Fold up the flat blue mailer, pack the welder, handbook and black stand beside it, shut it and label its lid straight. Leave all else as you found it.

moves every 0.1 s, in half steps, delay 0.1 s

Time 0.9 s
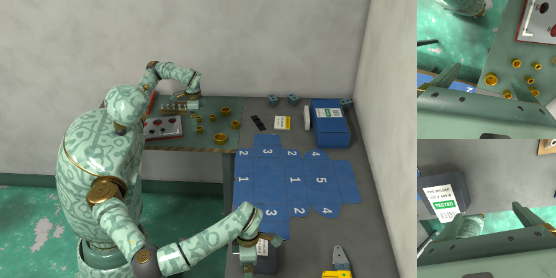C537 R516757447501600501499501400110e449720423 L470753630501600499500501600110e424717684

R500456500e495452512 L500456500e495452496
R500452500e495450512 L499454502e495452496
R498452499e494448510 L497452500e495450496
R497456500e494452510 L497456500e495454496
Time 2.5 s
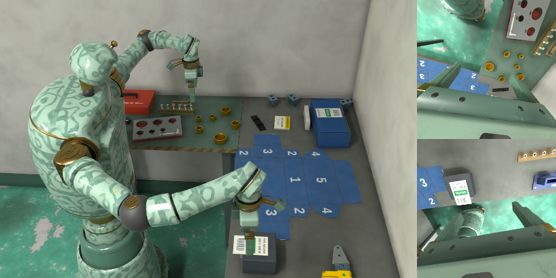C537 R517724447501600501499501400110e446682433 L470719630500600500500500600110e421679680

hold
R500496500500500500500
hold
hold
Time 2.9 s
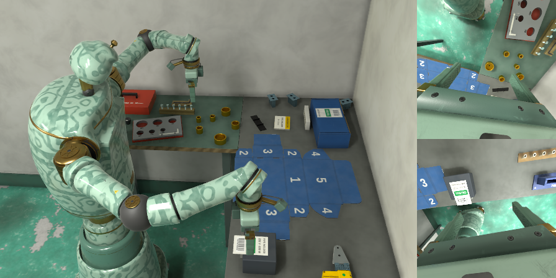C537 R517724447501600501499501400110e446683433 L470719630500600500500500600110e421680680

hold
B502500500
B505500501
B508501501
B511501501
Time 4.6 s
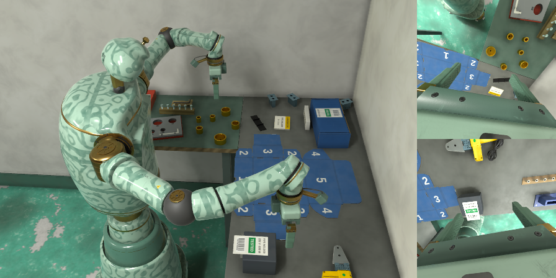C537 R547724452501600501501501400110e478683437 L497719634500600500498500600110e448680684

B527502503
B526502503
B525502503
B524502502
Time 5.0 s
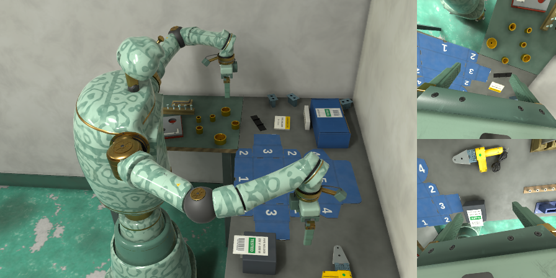C537 R559724454501600501501501400110e490683439 L508719636500600500498500600110e458680685

B523502502
B521502502
B518502502
B516501502
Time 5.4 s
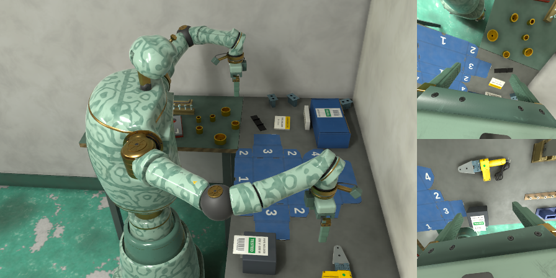C537 R569724456500600501502501400110e500683440 L517719637500600500497500600110e466680687

B513501501
B511501501
B508501500
B505500501
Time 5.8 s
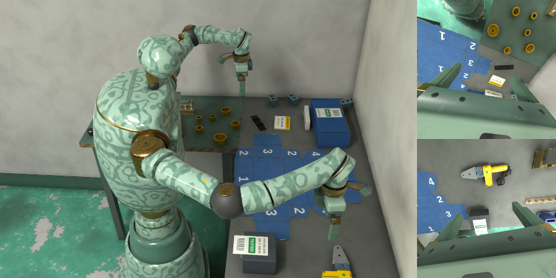C537 R575724457500600501502501400110e505683441 L522719638500600500497500600110e470680687

hold
hold
hold
hold
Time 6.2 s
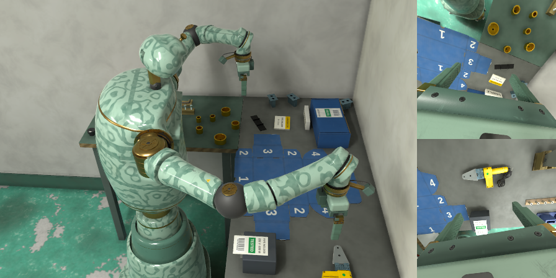C537 R575724458501600501502501400110e505683441 L522719638500600500497500600110e471680687

hold
R497518519500500500460 L515518497500500500460
R493540539500502500460 L531542495500502500460
R491562560500502500460 L551566493500504500460
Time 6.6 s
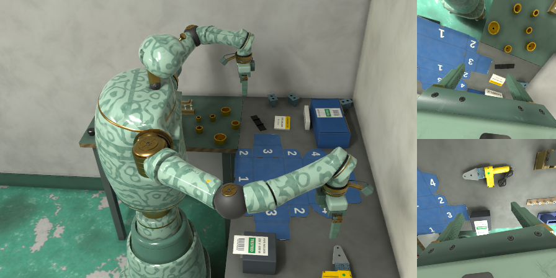C537 R575728461501600500502500400074e505684441 L525723638500600500497500600070e473681686

R489574575500504500460 L565580492500504500460
R488580582500504500460 L570588489501504498460
R488580582500504500460 L570590489501504498469
R487582581 L572590490
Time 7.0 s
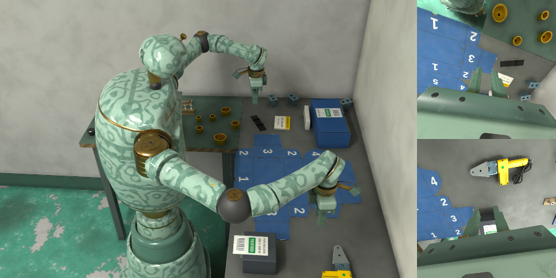C537 R573745477500600500499500400000e508691444 L539741635499600500500500600000e484688681

R488580579500502500500 L572590490500504497500
R488580579500504500500 L570588489500504497500
R489580580 L570590489501504498500
R489580580503504500500 L570588489501504498500
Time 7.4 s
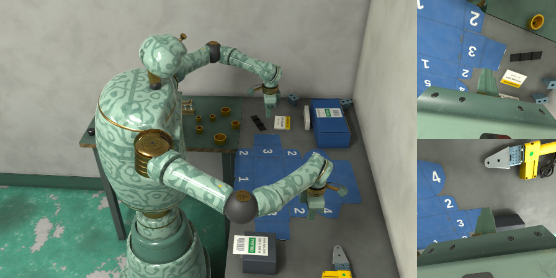C537 R571764496500600499497499400000e512700451 L556762632498600500503500600000e495697673

R488580579 L573590489500504497500
R487580581500504500500 L573590489500504497500
R488578579 L570586489501504496500
R490566567501502498500 L557570491503504497500
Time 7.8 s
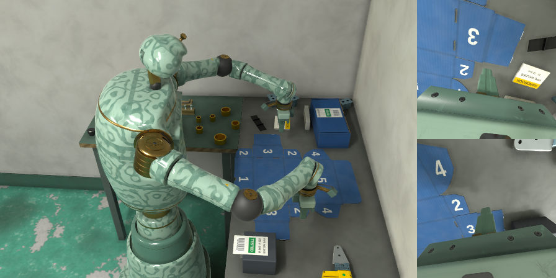C537 R569779511499600500495500400000e516709463 L569778630499600500505500600000e505708659

R491552550501502498500 L543554492
R496526526 L522528495500502497500
R498508509
L502498501
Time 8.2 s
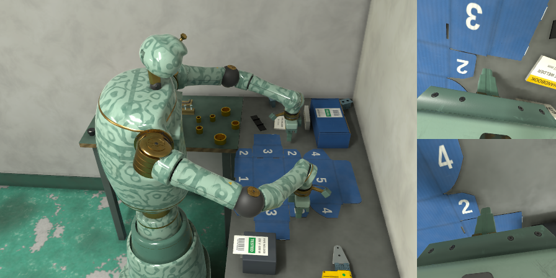C537 R568786518500600500494500400000e517713469 L574786629500600500507500600000e508712651

hold
hold
hold
hold
hold
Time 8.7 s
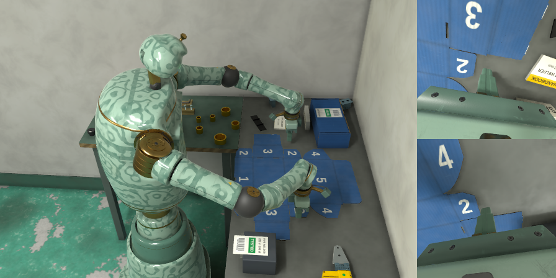C537 R568786518500600500494500400000e517713468 L575786629500600500506500600000e508712651

R497496500
L499496502
hold
L500498500
hold
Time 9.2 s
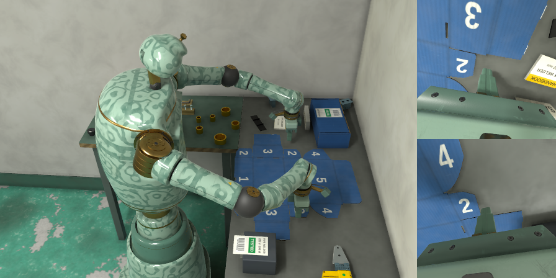C537 R567786518500600500494500400000e517713468 L575786629500600500506500600000e508712652

R500508500 L500508494
R502524501 L498524490
R502538504 L499538486
R502542504 L501542483
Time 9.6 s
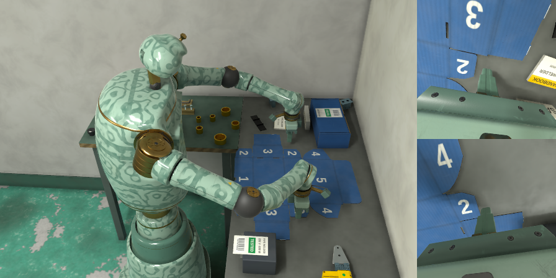C537 R568790518500600500494500400000e517715470 L575790628500600500506500600000e509714649

R502530504 L500532487
R500514503
hold
L500506497
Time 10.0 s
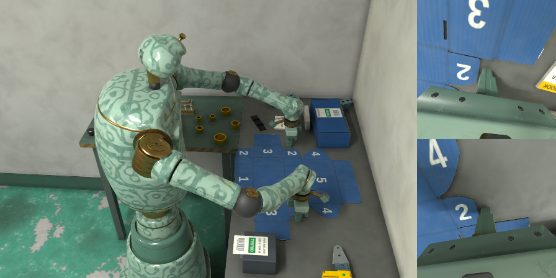C537 R568793518500600500494500400000e517717472 L575793626501600500506500600000e509716647

hold
R490506505 L491504495
R474502509 L475502492
R460500510 L462500492
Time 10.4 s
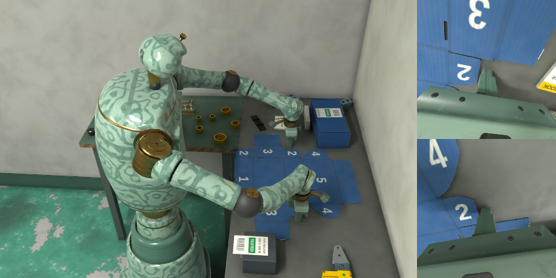C537 R567793519501600500493500400000e516717470 L574793625501600500506500600000e508716649

R458498503 L458500493
R467498496 L465500494
R474500494 L472500492e490492521
R487494494 L477488491500500500540
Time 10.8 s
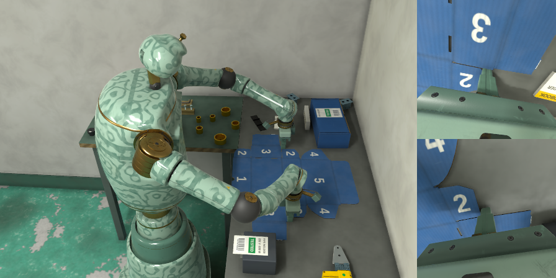C537 R559793519500600500494500400000e515717466 L566793624500600500506500600000e505715655

R507484495 L485468484500500500540
R522476490 L483460467500500500540
R522476493 L469470426496500502535
R518486482 L454486416
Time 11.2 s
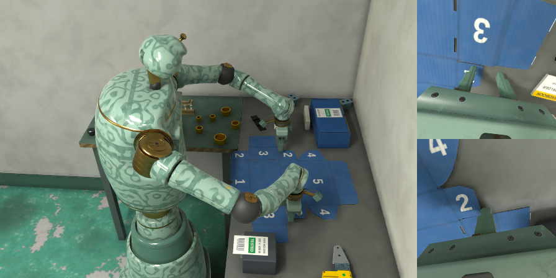C537 R562790517500600500494500400000e515715465 L561787617500600500506500600070e505712657

R507494485 L443492409500500500500
R501498496 L439498406
L439500406
L443506412
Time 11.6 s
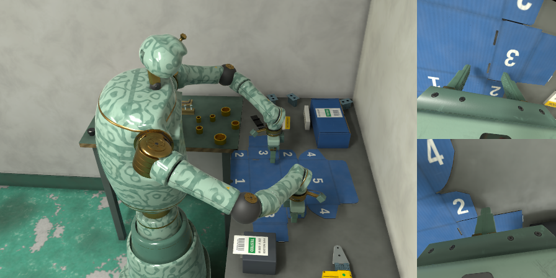C537 R564789515500600500494500400000e515715464 L547787596500600500506500600070e507713654

L450516426
L465528449
L482534474
L494530492
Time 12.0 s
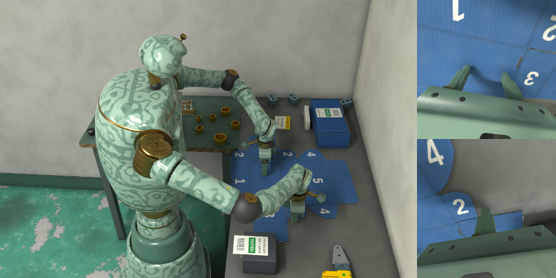C537 R564789515500600500494500400000e515715464 L541792587500600500506500600070e509716648

L498516499
hold
hold
hold
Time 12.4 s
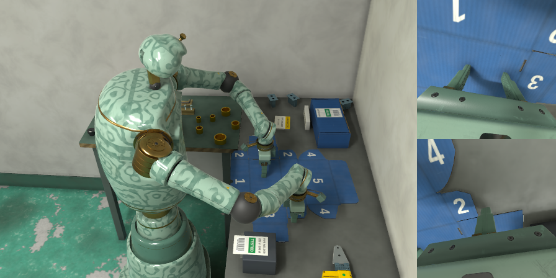C537 R563789515500600500494500400000e515715464 L541792587500600499506501600070e508717648

hold
hold
hold
R503500500
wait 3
R508518509500498500500 L499514502
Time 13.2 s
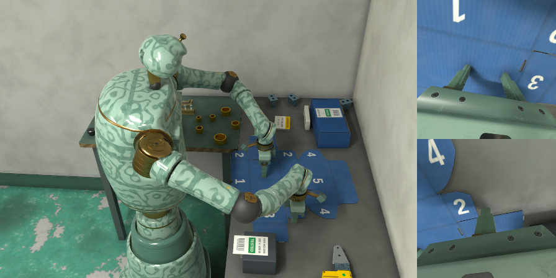C537 R564789515500600500494500400000e515715464 L541792587500600499506501600070e508717648

R516532519500494500500 L499516502
R513526522
R507508519
R503502515
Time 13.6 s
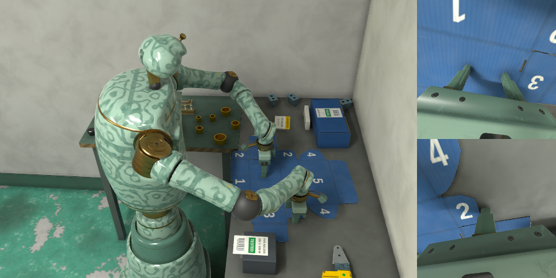C537 R566793518500600500496500400000e516718470 L541792587500600498506502600070e508717648

R501502514
R501502514
hold
hold
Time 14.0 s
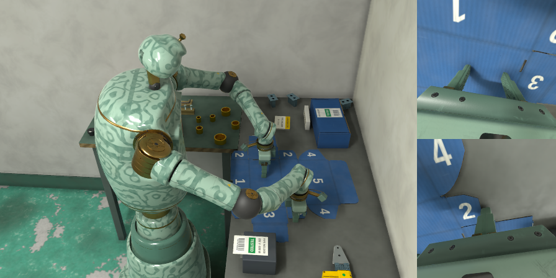C537 R566793519500600499496499400000e516717471 L541792587500600499506501600070e508717648

R501492508
R500482506
R501470508
R501464514
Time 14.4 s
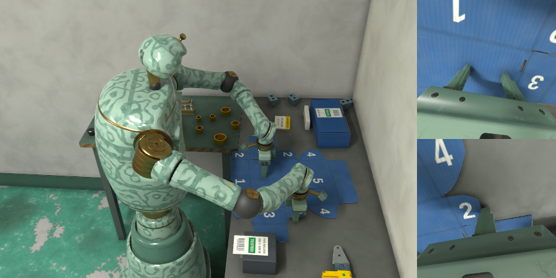C537 R566790519500600499496499400000e517716470 L541792587500600498506502600070e508717648

R502462520
R500464524
R501468530e511478512
R500474534
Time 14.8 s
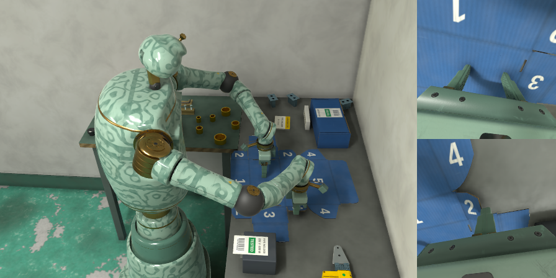C537 R566783523500600499496499400000e519712471 L541792587500600498506502600070e508717648

R501482543
R503490549
R503498555
R503500555
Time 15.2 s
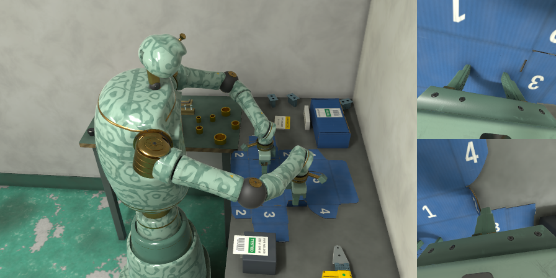C537 R566780531500600500496500400000e521710478 L541792587500600498506502600070e508717648

R501512554
R503524549
R502534541
R501540533
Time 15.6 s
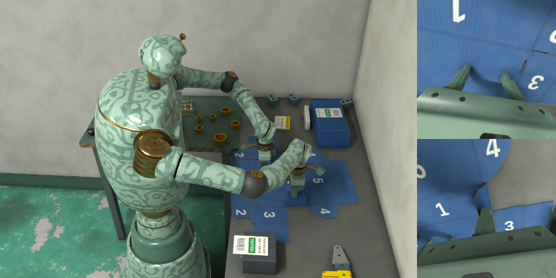C537 R567783542500600500496500400000e521713489 L541792587500600498506502600070e508717648

R500544521
R501536514
R497502513
R490466518
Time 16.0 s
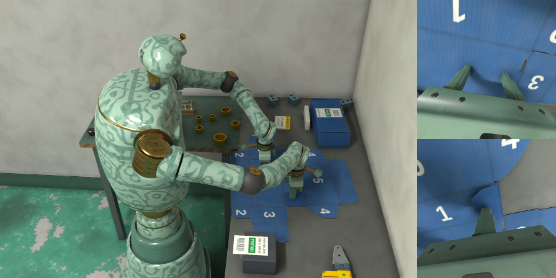C537 R566790547500600500496500400000e520716494 L541792587500600498506502600070e508717648

R473444514
R451446503
R426464482
R409488465
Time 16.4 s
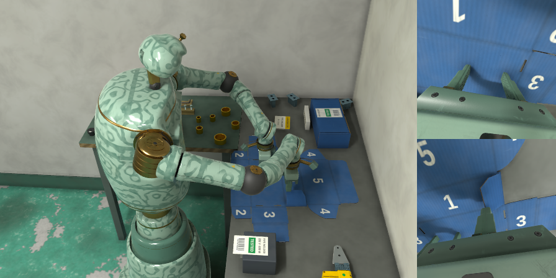C537 R559780548501600500496500400000e522711485 L541792587500600498506502600070e508717648

R404506447
R407514436
R411520429
R415522425
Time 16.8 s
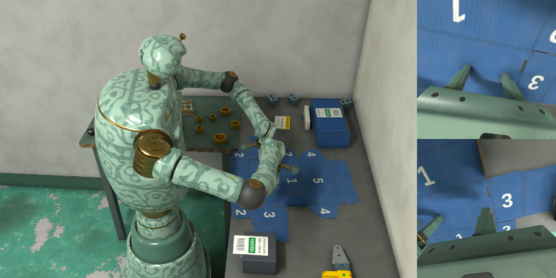C537 R540781537501600500496500400000e517712467 L541792587500600498506502600070e508717648

R416526423
R420528427
R437532444
R456538462
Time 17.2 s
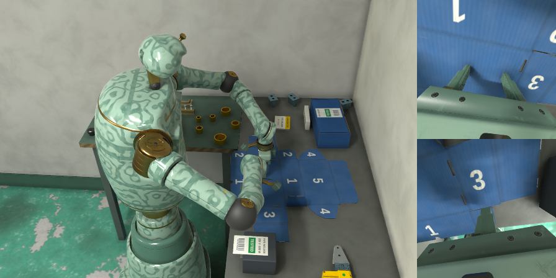C537 R523786523501600500496500400000e509714452 L541792587500600498506502600070e508717648

R477538481
R494530495
R500516506
R501506511
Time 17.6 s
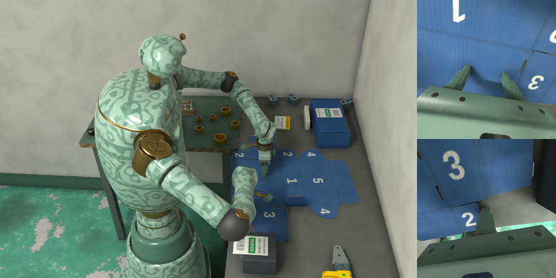C537 R519793519500600500496500400000e506718451 L541792587500600498506502600070e508717648

R501502517
R501502517
R503502515
hold
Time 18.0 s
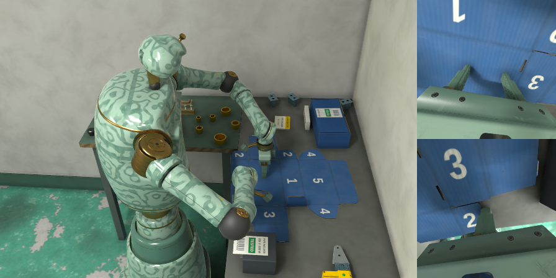C537 R518793520500600499496499400000e507718453 L542792587500600499506501600070e508717648

hold
hold
R503492508
R503482505
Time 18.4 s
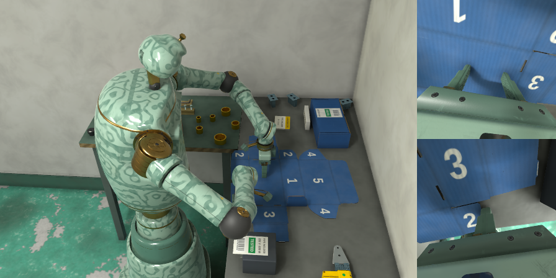C537 R518793521500600498496498400000e508718453 L542792587500600499506501600070e508717648

R503470508
R502464513
R503462518
R503464524
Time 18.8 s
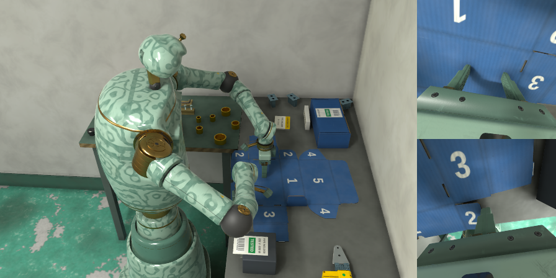C537 R518786522500600499496499400000e509714453 L542792587500600498506502600070e508717648

R502470531
R504474535
R505482544
R504490551501498498500
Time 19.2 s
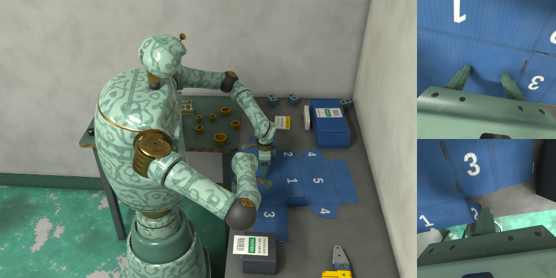C537 R519780529500600499496499400000e513711458 L542792587500600499506501600070e508717648

R503498555501484498500
R503500555503470500500
R504512554502462501500
R503524549500462500500
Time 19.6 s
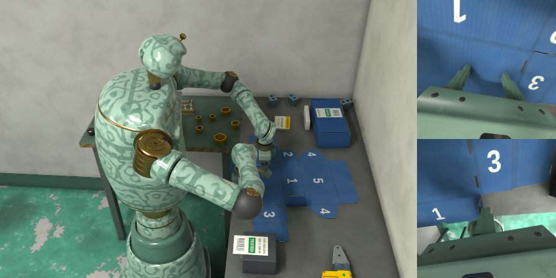C537 R519780539500600500510500401000e517713469 L542792587500600498506502600070e508717648

R501534543500460500500
R500540534500462500500
R500542524502476501500
R501534517503490500500
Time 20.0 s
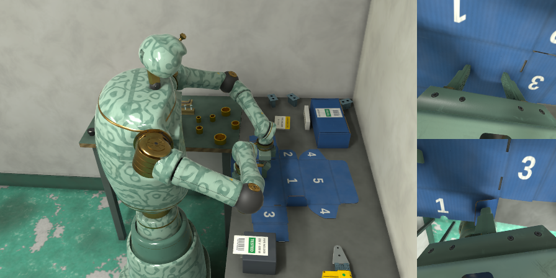C537 R520788547500600499537499407000e517719477 L542792587500600498506502600070e508717648

R509498518501484498500
R516458521500472500500
R522440524500464500500
R524446521500460500500
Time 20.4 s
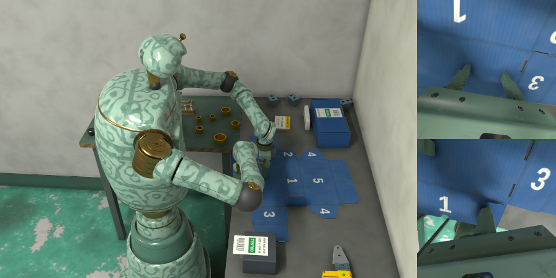C537 R522783552500600500553500415000e519715480 L542792587500600498506502600070e508717648

R532468512500460500500
R540490500500460500500
R543508489500460500500
R543516487500460500540 L496512502
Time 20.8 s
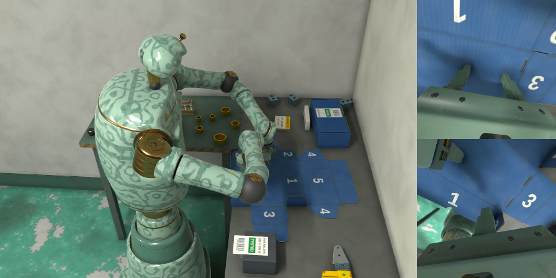C537 R530780552500600500575500434000e520714481 L542792587500600498506502600070e508717648

R539520488500460500540 L496496502
R536522489500460500540 L499478504503500500460
R530522489500460500540 L514472520503500500460
R528522489500460500540 L527482542503500500460
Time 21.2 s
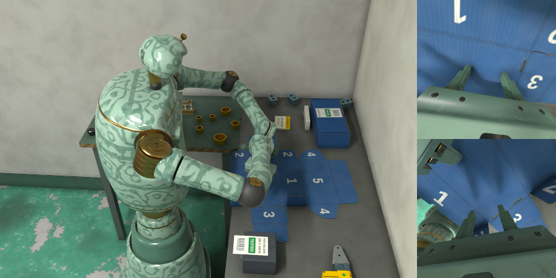C537 R537784549500600500591500459079e519717480 L542789588500600500506500600030e508715649

R529522491500460500517 L546492566500498500470
R531522492500460500500 L559494585500498500500
R529522491501460498500 L566494595
R525524492501464498500 L566494595500498500500
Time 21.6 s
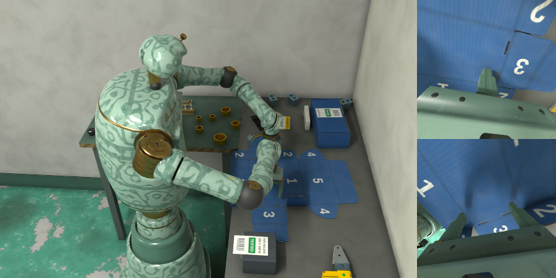C537 R543788548499600500599501483096e518720481 L552788602500600500505500600000e506713655

R515534495500478500500 L566494593
R506540500 L563498590500498500500
R498530499 L550506574
L537514552
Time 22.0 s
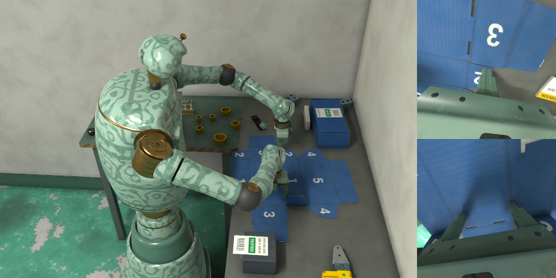C537 R546792547500600500600500496096e517722482 L567787622500600499504501600000e506713655

L522512527
L509506508
hold
hold
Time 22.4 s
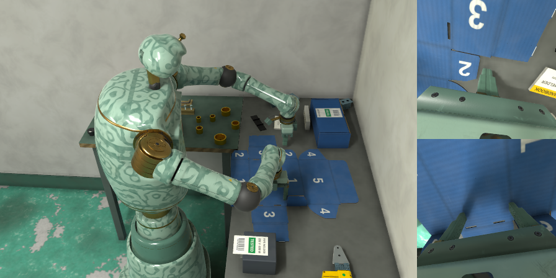C537 R546792547500600500600500496096e517722482 L569789626500600499504501600000e506713654

hold
hold
L506502500
hold
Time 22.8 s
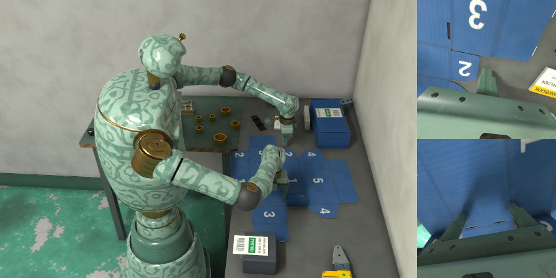C537 R546792547500600500600500496096e517722482 L570789625500600500504500600000e506713654

hold
hold
L501520496500498500500
L501534490
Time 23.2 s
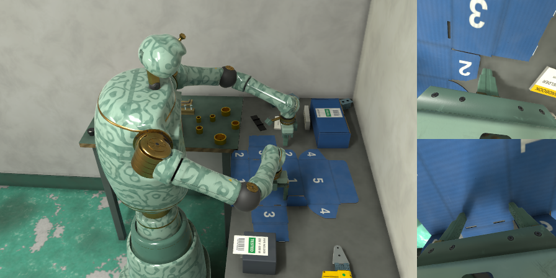C537 R546792547500600500600500496096e517722482 L570790625500600500503500600000e507714653

L499528486
L502510486
L501504483
L501504480
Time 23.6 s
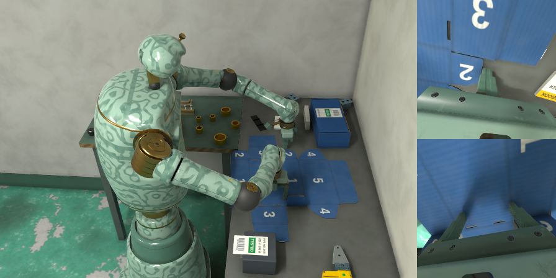C537 R546792547500600500600500496096e517722482 L570793623500600500503500600000e507716651

hold
L502504486
hold
L502504486497500500500
hold
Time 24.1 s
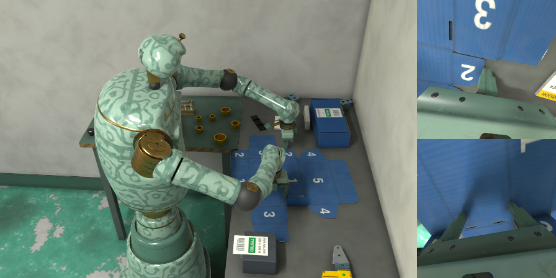C537 R546792547500600500600500496096e517722482 L569793623500600501503499600000e507716651

hold
L501494490
L501484493
R496528499500500500500 L501472490
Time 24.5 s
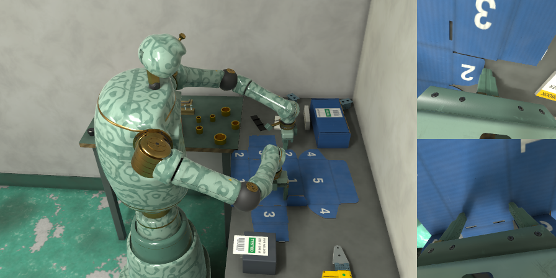C537 R546792547500600500600500496096e517722482 L569793623500600501503499600000e507715651

L502464486
L503464479
L502468473e508478499
L502470467
